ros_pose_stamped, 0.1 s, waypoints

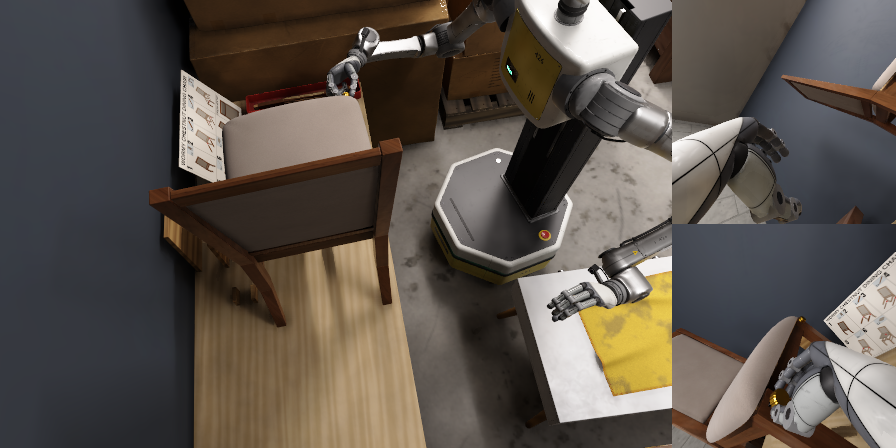R 563 -232 397, 16 99 0, 99 -16 -3, 19, tips 16 33 134, 25 68 135, 6 68 135, -11 45 63. L 313 578 345, 96 12 -27, -28 12 -95, 59, tips 12 -13 134, 25 -89 135, 6 -89 135, -11 -89 131. Base. Camera 825 748 1598, -6 -44 -90, -93 34 -10
right_pose: {position: {x: 0.5630, y: -0.2324, z: 0.3967}, orientation: {x: -0.545, y: -0.451, z: -0.532, w: 0.465}}
right_gripper: {position: 0.0189}
right_thumb: {thumb_x: 0.0157, thumb_y: 0.0327, thumb_z: 0.1335}
right_index: {index_x: 0.0251, index_y: 0.0681, index_z: 0.1351}
right_middle: {middle_x: 0.0064, middle_y: 0.0675, middle_z: 0.1349}
right_ring: {ring_x: -0.0106, ring_y: 0.0446, ring_z: 0.0627}
left_pose: {position: {x: 0.3133, y: 0.5777, z: 0.3450}, orientation: {x: -0.555, y: 0.571, z: -0.363, w: 0.485}}
left_gripper: {position: 0.0594}
left_thumb: {thumb_x: 0.0124, thumb_y: -0.0132, thumb_z: 0.1342}
left_index: {index_x: 0.0249, index_y: -0.0889, index_z: 0.1355}
left_middle: {middle_x: 0.0064, middle_y: -0.0887, middle_z: 0.1354}
left_ring: {ring_x: -0.0113, ring_y: -0.0895, ring_z: 0.1315}
base: {forward: 0.0000, left: 0.0000, turn_left: 0.000}

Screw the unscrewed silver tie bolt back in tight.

right_pose: {position: {x: 0.5648, y: -0.2210, z: 0.3968}, orientation: {x: -0.545, y: -0.450, z: -0.531, w: 0.467}}
right_gripper: {position: 0.0046}
right_thumb: {thumb_x: 0.0187, thumb_y: 0.0686, thumb_z: 0.1176}
right_index: {index_x: 0.0225, index_y: 0.0495, index_z: 0.1284}
right_middle: {middle_x: 0.0059, middle_y: 0.0497, middle_z: 0.1260}
right_ring: {ring_x: -0.0106, ring_y: 0.0465, ring_z: 0.0601}
left_pose: {position: {x: 0.3142, y: 0.5767, z: 0.3446}, orientation: {x: -0.554, y: 0.571, z: -0.365, w: 0.483}}
left_gripper: {position: 0.0589}
left_thumb: {thumb_x: 0.0128, thumb_y: -0.0129, thumb_z: 0.1344}
left_index: {index_x: 0.0249, index_y: -0.0891, index_z: 0.1355}
left_middle: {middle_x: 0.0063, middle_y: -0.0885, middle_z: 0.1354}
left_ring: {ring_x: -0.0113, ring_y: -0.0896, ring_z: 0.1309}
base: {forward: -0.0009, left: 0.0001, turn_left: 0.000}
